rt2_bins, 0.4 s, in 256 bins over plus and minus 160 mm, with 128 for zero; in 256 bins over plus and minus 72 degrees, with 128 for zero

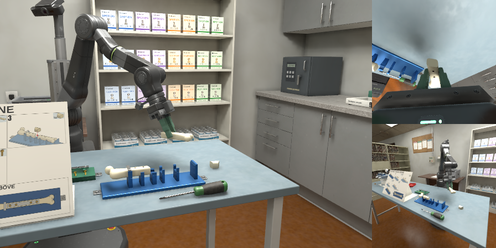R 543 372 965, 31 31 -90, -71 71 0, 24. Base. Camera 1522 51 1227, -91 35 -21, 36 93 1

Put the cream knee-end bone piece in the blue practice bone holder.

0 192 104 130 128 128 163 219 128 128 128
